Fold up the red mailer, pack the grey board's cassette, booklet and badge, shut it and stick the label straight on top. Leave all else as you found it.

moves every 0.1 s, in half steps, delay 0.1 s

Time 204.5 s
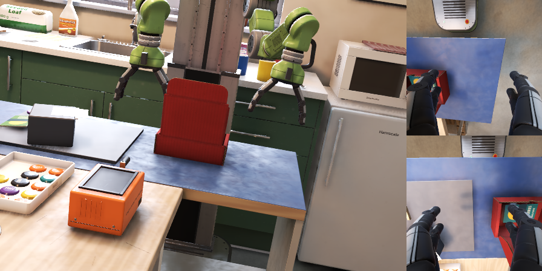C516 R464579591500600499600500495125t518429647i518570647m482570647r482429647e457536665 L564576592491599494599509487126t518574647i518426647m482426647r482574646e556538668

R409498489500450502500
R406500488500446502500
R406498488500446502500
R406496488499446502500
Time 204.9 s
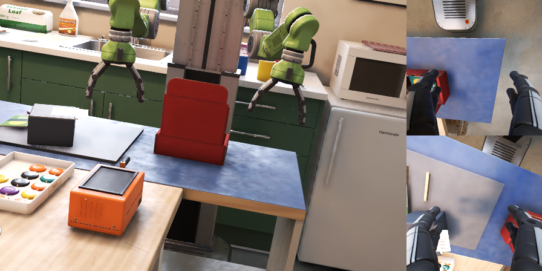C516 R444578588501600500594499534125t518429647i518570647m482570647r482429647e453533662 L564576592491599494599509487126t518574647i518426647m482426647r482574646e556538668

R406496488499446502500
R406496488499446502500
R406496488499446502500
R406498488499446502500
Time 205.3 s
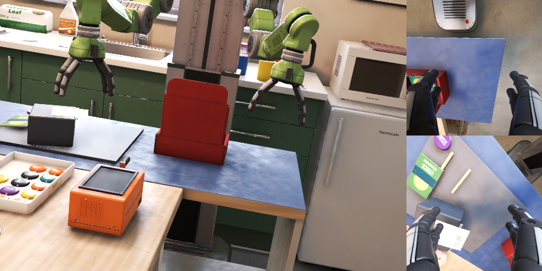C516 R423578585501600500573500568125t518429647i518570647m482570647r482429647e446528657 L564576592491599494599508487126t518574647i518426647m482426647r482574646e556538668

R408498487499446502500
R408496487499448502500
R406496488499446502500
R413498490499446502500
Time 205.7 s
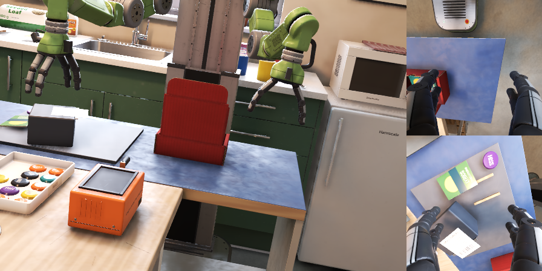C516 R403578582501600500540500592125t518429647i518570647m482570647r482429647e437524649 L563576592491599494599508487126t518574647i518426647m482426647r482574646e556538668

R425502489499446502500
R440522492499458502500
R453556495499476502500
R470578497
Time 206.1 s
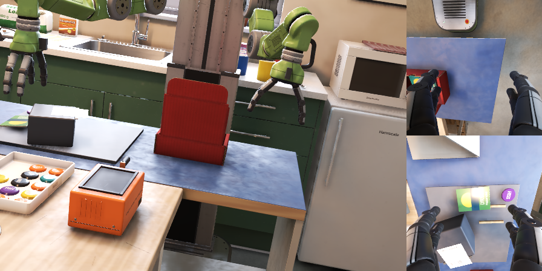C516 R387582580501600500506500600125t518429647i518570647m482570647r482429647e429522644 L563576592491599494599508487126t518574647i518426647m482426647r482574646e556538668

R489584498
R500564500
R504530501
hold
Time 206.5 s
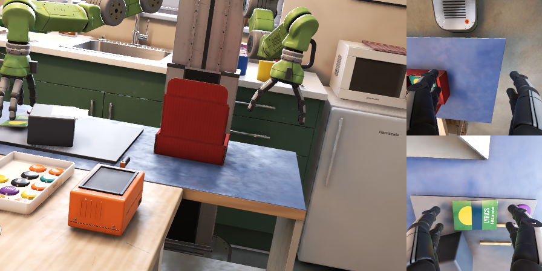C516 R384597579500600500504500600125t518429647i518570647m482570647r482429647e428526643 L563576592491599494599508487126t518574647i518426647m482426647r482574646e556538668

hold
hold
hold
hold
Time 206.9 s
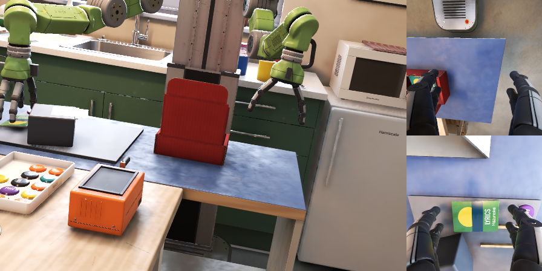C516 R385597579500600499505501600125t518429647i518570647m482570647r482429647e428526643 L563576592491599494599508487126t518574647i518426647m482426647r482574646e556538668

R504500501
hold
hold
hold
R501514504t500506500i500495500m500495500r500504500e500516500
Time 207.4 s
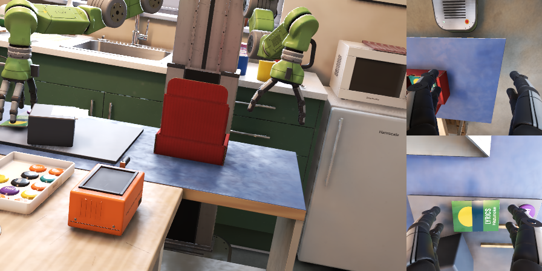C516 R385597579500600499505501600125t518429647i518570647m482570647r482429647e428527644 L563576592491599494599508487126t518574647i518426647m482426647r482574646e556538668

R502530508500502500500t500511500i500490500m500489500r500510500e500522500
R502530508t500511500i500489500m500489500r500511500e500512500
R500518502t500508499i500490499m500489499r500510499
R502508501t500505499i500490499m500489499r500510499
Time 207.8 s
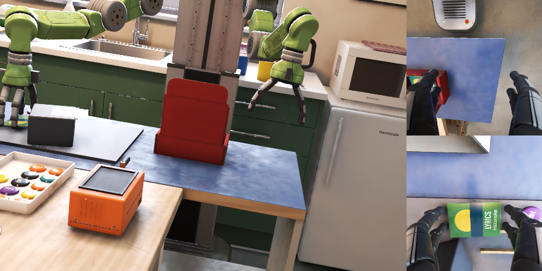C516 R385603580500600500505500600104t518440647i518560647m482560647r482439647e428529644 L563576592491599494599508487126t518574647i518426647m482426647r482574646e556539668

R503504503t500503500i500488500m500500501r500510500
Rt500495501i500498501m500497501r500502501
Rt500502502i500489502m500487502r500512502
Rt500510502i500480502m500476501r500521502
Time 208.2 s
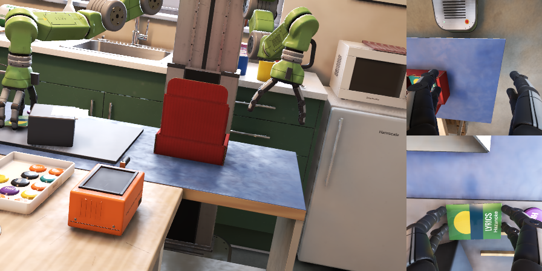C516 R385603580500600500506500600103t518439647i518558646m482559646r482441646e428529643 L564576592491599494599508487126t518574647i518426647m482426647r482574646e556539668

Rt500517501i500471500m500470500r500529500
Rt500515501m500471500r500529500
R502504501
Ri500474500r500529500
Ri500475500
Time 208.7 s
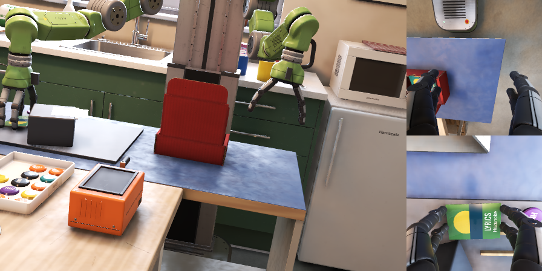C516 R385603580499600500506500600097t518442648i518555647m482557647r482442647e428529643 L564576592491599494599508487126t518574647i518426647m482426647r482574646e556539668

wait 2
R502500501
R502494501
R502484501
R503480503i500481499r500529500
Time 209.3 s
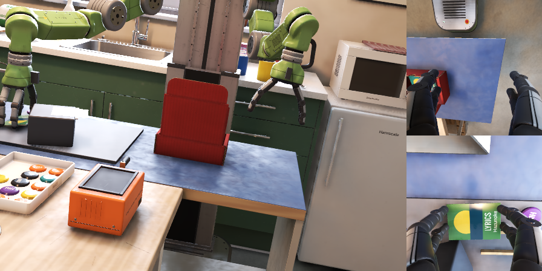C516 R385601580499600500506500600083t519450648i518548647m482556647r482441647e429529644 L563576592491599494599508487126t518574647i518426647m482426647r482574646e556539668

R500482502
hold
Ri500482499
hold
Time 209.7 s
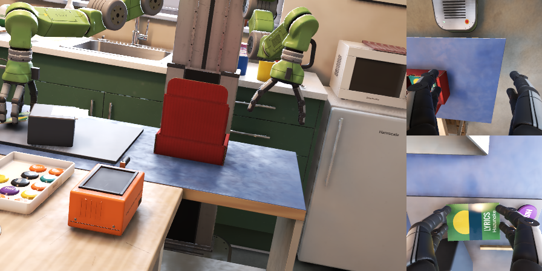C516 R385599580500600500505501600082t519450649i518548647m482555647r482440646e429528644 L563576592491599494599508487126t518574647i518426647m482426647r482574646e556539668

R501492506
R501468522500502500500
R504444542500508500500
R515444554500522500500
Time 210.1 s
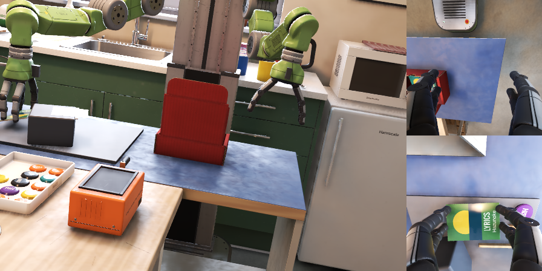C516 R385595583500600499507501600082t519450649i518548648m482555647r482440646e430528648 L563576592491599494599508487126t518574647i518426647m482426647r482574646e556539668

R527452559502538500500
R539462560501548498500
R552468555501552498500
R566476542502552500500
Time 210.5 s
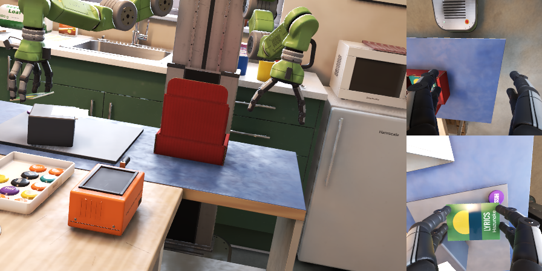C516 R392585595500600498535502594082t519450649i518548648m482555647r482440646e438530660 L563576592491599494599508487126t518574647i518426647m482426647r482574646e556539668

R578482526502552500500
R592488515501550498500
R601492509501550498500
R604492506501550498500
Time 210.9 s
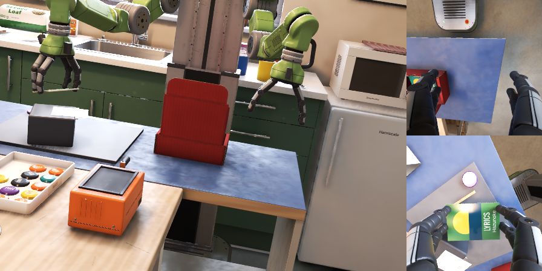C516 R409581600499600499568502574082t519450649i518548648m482555647r482440646e448533668 L563576592491599494599508487126t518574647i518426647m482426647r482574646e556539668

R606492503501548498500
R605494499501548498500
R604494496501550496500
R602498490501548496500
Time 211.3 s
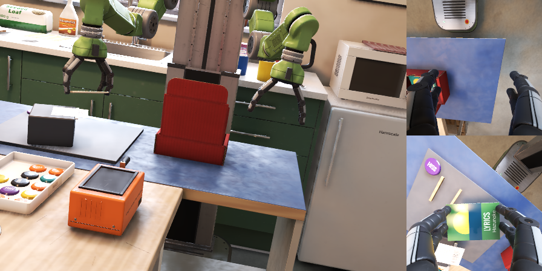C516 R432580600499600499590502544082t519450649i518548648m482555647r482440646e453536673 L564576592491599494599508487126t518574647i518426647m482426647r482574646e556539668

R603500481500548498500
R602500478500548498500
R602500478500546498500
R604502479501542498500
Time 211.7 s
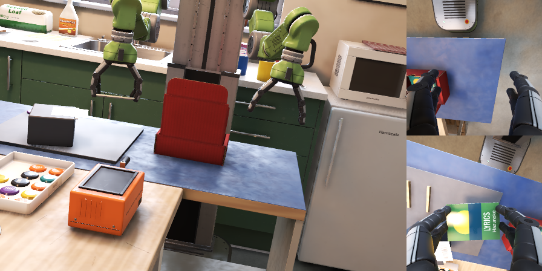C516 R454580595499600499600501510082t519450649i518547648m482555647r482440646e456539669 L564576592491599494599508487126t518574647i518426647m482426647r482574646e556539668

R602502480500534498500
R601502482500520498500
R603502485
R604502487e530498470
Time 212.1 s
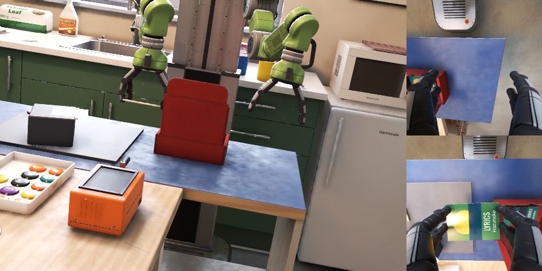C516 R476580591499600500599501489082t519450649i518547648m482555647r482440646e462540662 L564576592491599494599508487126t518574647i518426647m482426647r482574646e556539668

R604502487e534496469
R603504483e539494464
R595510477
R575528459
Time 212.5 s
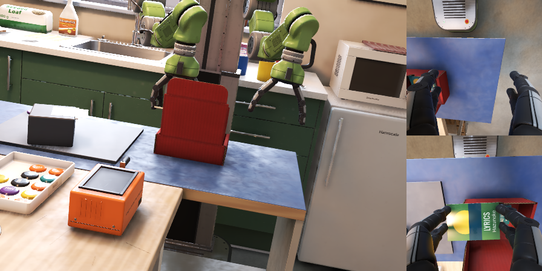C516 R498582587499600500599501489082t519449649i518547648m482555647r482440646e470539654 L564576592491599494599508487126t518574647i518426647m482426647r482574646e556539668

R551546447503500497500
R525560459507500496500
R506564482509500496500
R499552496509500496500
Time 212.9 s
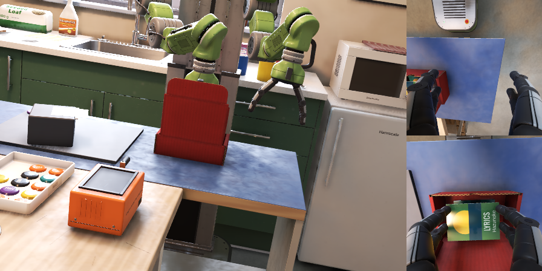C516 R508593578499600505599501489082t519449649i518547648m482555647r482440646e475538643 L564576592491599494599508487126t518574647i518426647m482426647r482574646e556539668

R498534500507500496500
R496518501
hold
R499500502
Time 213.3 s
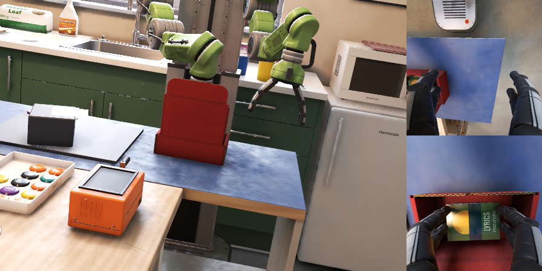C516 R507599577501599510599500489082t519449649i518547648m482555647r482440646e475539641 L564576592491599494599508487126t518574647i518426647m482426647r482574646e556539668

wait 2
Rm500474499r500531500
Rt500503501i500491500m500487501r500515502
Rt500499500i500499500m500500501r500500501
Ri500501500m500501500r500499500
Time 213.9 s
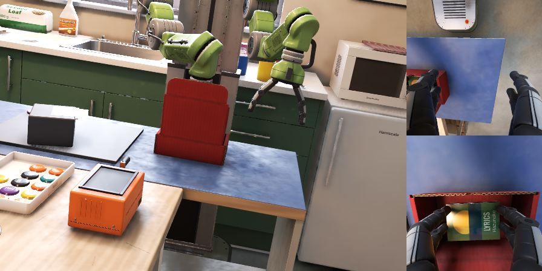C516 R507599577501599510599500489082t519449649i518547648m482555647r482440647e475539642 L564576592491599494599508487126t518574647i518426647m482426647r482574646e556539668

Rt500498500i500502500m500502500r500499500
Rt500497500i500503500m500502500r500499500
Rt500496500i500504500m500502500r500498500
Rt500489499i500514500m500508500r500493500
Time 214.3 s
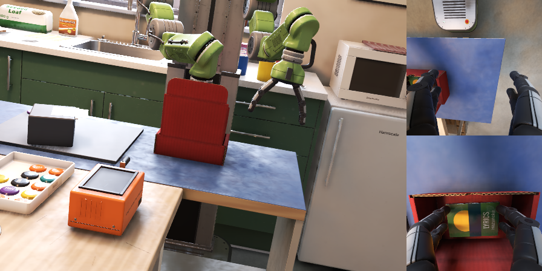C516 R507599577501599510599500489086t519447649i518549648m482558647r482437647e475539642 L564576592491599494599509487126t518574647i518426647m482426647r482574646e556539668

Rt500484498i500516500m500509500r500492500
Rt500486497i500514499m500507499r500495500
Rt500494498r500500501
Rt500500499r500503500
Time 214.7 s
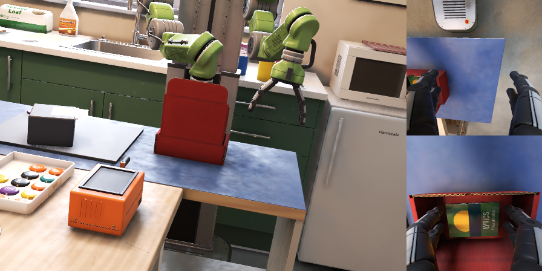C516 R507599577501599510599500489117t519432647i518565647m482566647r482430646e475539642 L564576592491599494599509487126t518574647i518426647m482426647r482574646e556539668

Rt500502500r500503500
hold
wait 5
R499488502496500501500
R499468504492500500500
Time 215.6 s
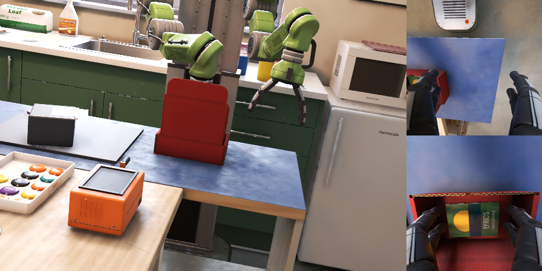C516 R507599577501600510599500489117t519433646i518566647m482567646r482433647e475539642 L564576592491599494599509487126t518574647i518426647m482426647r482574646e556539668

R499464506490500500500
R498480507
hold
hold
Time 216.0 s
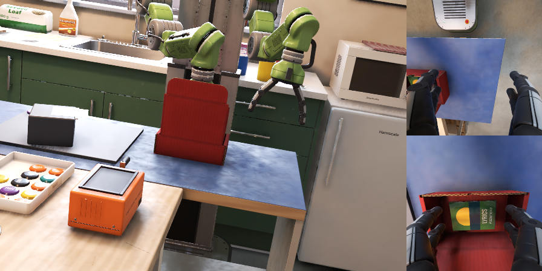C516 R507594578501600504599500489117t519433646i518566647m482567646r482433647e475539645 L564576592491599494599509487126t518574647i518426647m482426647r482574646e556539668

hold
hold
hold
R497498503
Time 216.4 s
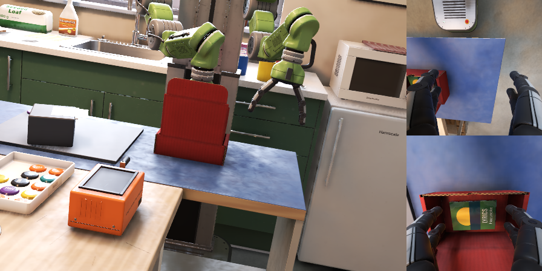C516 R507594577501600505599500489117t519433646i518566647m482567646r482433647e475539645 L564576592491599494599509487126t518574647i518426647m482426647r482574646e556539668

hold
hold
hold
R488466517498500500500t500506500i500495500m500494500r500506500
R472436536494500501500t500511500i500489500m500488500r500511500
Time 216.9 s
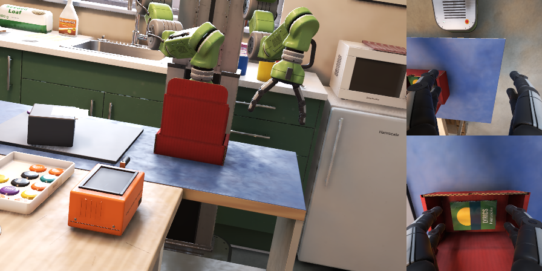C516 R507593578500600505599500489117t519433646i518566647m482567646r482433647e474539646 L564576592491599494599509487126t518574647i518426647m482426647r482574646e556539668

R444442549492500502500t500511500i500489500m500488500r500512500
R420464552494500501500t500508500i500489500m500488500r500512500
R403480540t500505500i500489500m500487500r500512500
R393492524t500504500i500489499m500487497r500512498
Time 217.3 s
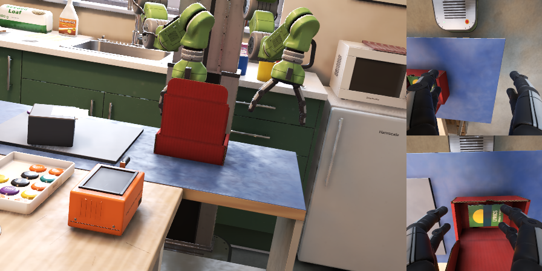C516 R494582587500600499599500489092t519445646i518554647m482553646r482447647e466541658 L564576592491599494599509487126t518574647i518426647m482426647r482574646e556539668

R391498516t500506500i500489495m500488493r500512493
R393498516500498502500t500507500i500493497m500494496r500505497
R397502517500488502500t500509498i500494494m500497496r500504495
R404508519500476502500t500509495r500501498
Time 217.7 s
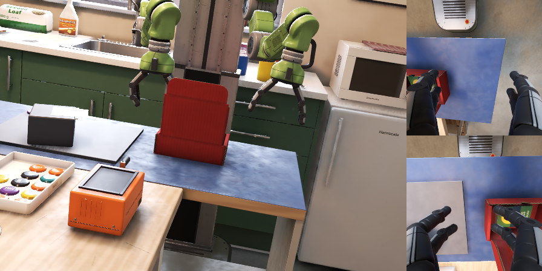C516 R470582591501600499600499491073t519453646i518541643m482539641r482459642e459541666 L564576592491599494599509487126t518574647i518426647m482426647r482574646e556539667

R404512521500464502500t500499501i500496499m500496498r500505498
R404516521500452502500t500505502i500490498m500490498r500511498
R402520520500446502500t500503497i500501500m500501500r500501500
R400520520500444502500t500509496i500495498m500495499r500505499
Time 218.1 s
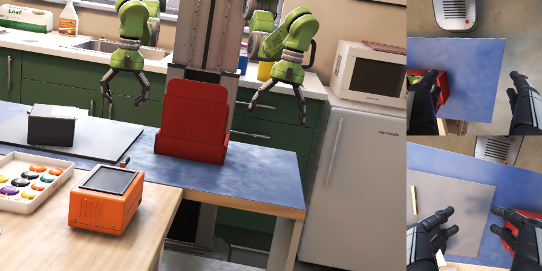C516 R450585595501600499598499521060t519458646i518534640m482534639r482466640e455541670 L564576592491599494599509487126t518574647i518426647m482426647r482574646e556539668

R400522520501446504500t500511496i500490497m500490498r500509498
R402520520499446502500t500499498i500504500m500504501r500495500e487490505
R402520521499446502500e484490502
R400520522499446502500e483492496
